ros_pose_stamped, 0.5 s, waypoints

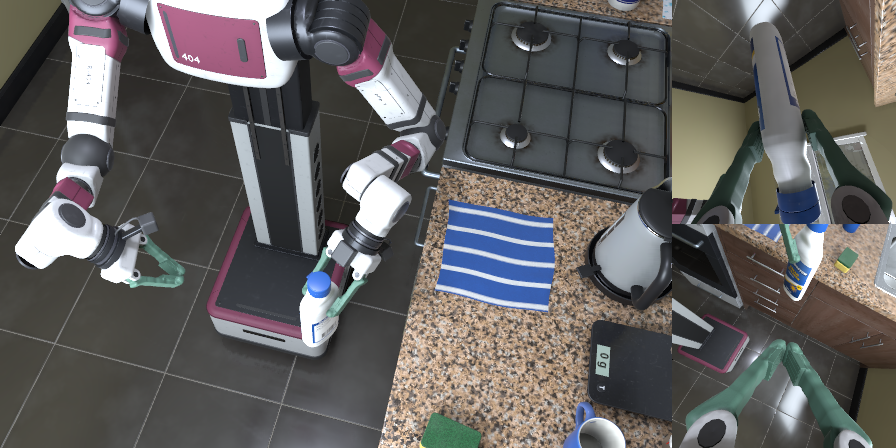R 476 33 230, -16 62 -77, 97 24 0, 0. L 423 277 164, 65 -37 -67, 49 87 -1, 44. Camera 885 437 1222, -50 -14 -86, -26 97 -1
right_pose: {position: {x: 0.4759, y: 0.0331, z: 0.2304}, orientation: {x: -0.580, y: -0.739, z: -0.210, w: 0.269}}
right_gripper: {position: 0.0000}
left_pose: {position: {x: 0.4227, y: 0.2774, z: 0.1641}, orientation: {x: 0.227, y: 0.884, z: -0.108, w: 0.394}}
left_gripper: {position: 0.0441}

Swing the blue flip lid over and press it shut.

right_pose: {position: {x: 0.4748, y: 0.0327, z: 0.2307}, orientation: {x: -0.580, y: -0.740, z: -0.210, w: 0.268}}
left_pose: {position: {x: 0.4069, y: 0.4604, z: 0.1727}, orientation: {x: -0.031, y: 0.913, z: 0.011, w: 0.407}}
left_gripper: {position: 0.0350}
